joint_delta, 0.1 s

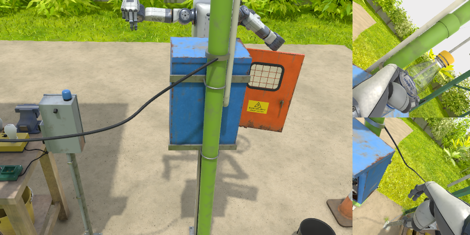R joints 24 91 28 90 92 -104 1, 338 -453 1571, 2 1 -100, 100 0 2, 49, tips 15 15 124, 24 79 126, 6 79 125, -10 40 66, -21 39 59. L joints 75 24 -50 115 30 -54 136, 478 -100 1661, 19 -98 3, -98 -19 -2, 18, tips 16 -22 123, 21 -60 123, 4 -50 125, -12 -57 121, -27 -92 108. Torso joints 938. Camera 1777 -324 2029, -82 5 -57, 4 100 3

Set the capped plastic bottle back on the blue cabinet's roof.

R500500500500500500500501t500500500i501500501m500500500r500500500l501500500 L494532511463494518482485t495488498i500503499m501504498r500500500l502503501
